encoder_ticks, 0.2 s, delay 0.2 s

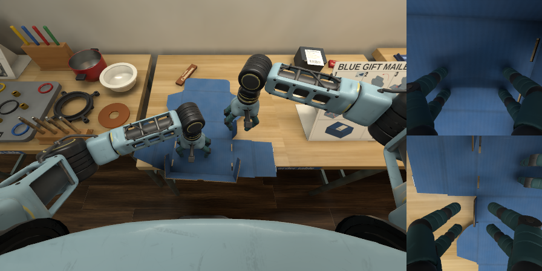R joints 72 39 -85 101 75 -86 -25, 453 -131 120, 0 0 -100, 4 100 0, 37, tips 19 -27 131, 19 27 131, -19 27 131, -19 -27 131. L joints 45 21 -74 95 48 -90 -24, 396 32 16, 1 0 -100, 4 100 0, 77, tips 19 48 131, 19 -45 131, -19 -45 131, -19 46 131. Torso joints 768. Base. Head 0 60. Camera 115 -2 631, 49 0 -87, -1 -100 0
2865,2490,1079,3202,2899,1065,1760,37,19,-27,131,19,27,131,-19,27,131,-19,-27,131,2558,2282,1202,3127,2594,1023,1774,77,19,48,131,19,-45,131,-19,-45,131,-19,46,131,768,0,0,2048,2043,2736

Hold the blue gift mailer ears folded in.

2842,2469,1057,3151,2877,1104,1757,37,19,-27,131,19,27,131,-19,27,131,-19,-27,131,2550,2280,1195,3105,2589,1041,1765,84,19,51,131,19,-50,131,-19,-49,131,-19,50,131,768,0,0,2048,2042,2736
